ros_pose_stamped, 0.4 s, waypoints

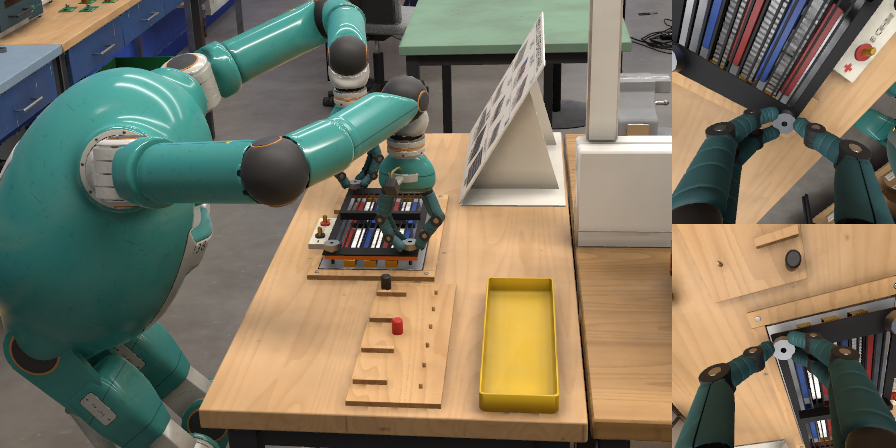R 517 -178 55, 0 -1 -100, -97 26 0, 15, tips 0 -19 145, 12 12 146, -12 15 147. L 411 104 55, 0 1 -100, -92 -40 -1, 14, tips 0 19 144, 12 -14 146, -12 -12 146. Base. Camera 576 -1830 779, -10 92 -39, 100 8 -6
right_pose: {position: {x: 0.5173, y: -0.1777, z: 0.0546}, orientation: {x: 0.609, y: -0.793, z: 0.002, w: 0.003}}
right_gripper: {position: 0.0148}
right_thumb: {thumb_x: 0.0000, thumb_y: -0.0186, thumb_z: 0.1449}
right_index: {index_x: 0.0115, index_y: 0.0116, index_z: 0.1462}
right_middle: {middle_x: -0.0115, middle_y: 0.0150, middle_z: 0.1467}
left_pose: {position: {x: 0.4115, y: 0.1040, z: 0.0550}, orientation: {x: -0.837, y: 0.547, z: 0.003, w: 0.005}}
left_gripper: {position: 0.0143}
left_thumb: {thumb_x: 0.0000, thumb_y: 0.0187, thumb_z: 0.1439}
left_index: {index_x: 0.0115, index_y: -0.0137, index_z: 0.1463}
left_middle: {middle_x: -0.0115, middle_y: -0.0115, middle_z: 0.1456}
base: {forward: 0.0000, left: 0.0000, turn_left: 0.000}

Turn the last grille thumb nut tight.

right_pose: {position: {x: 0.5178, y: -0.1753, z: 0.0547}, orientation: {x: 0.182, y: -0.983, z: -0.002, w: 0.002}}
right_gripper: {position: 0.0002}
right_thumb: {thumb_x: 0.0000, thumb_y: -0.0025, thumb_z: 0.1382}
right_index: {index_x: 0.0115, index_y: -0.0020, index_z: 0.1404}
right_middle: {middle_x: -0.0115, middle_y: -0.0011, middle_z: 0.1409}
left_pose: {position: {x: 0.4116, y: 0.1019, z: 0.0549}, orientation: {x: -0.495, y: 0.869, z: 0.007, w: 0.000}}
left_gripper: {position: 0.0000}
left_thumb: {thumb_x: 0.0000, thumb_y: 0.0052, thumb_z: 0.1379}
left_index: {index_x: 0.0115, index_y: 0.0003, index_z: 0.1405}
left_middle: {middle_x: -0.0115, middle_y: 0.0005, middle_z: 0.1405}
base: {forward: 0.0001, left: 0.0000, turn_left: 0.000}
